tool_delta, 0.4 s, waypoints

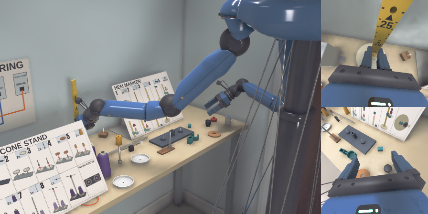R 272 703 1812, -79 62 -2, -3 0 100, 94. L -384 701 1548, -53 66 52, 70 0 71, 19. Base. Camera 822, 0 36 93, 100 -1 0

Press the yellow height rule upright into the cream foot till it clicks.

R501501504500500500500 L488500514500498502481 B500500500
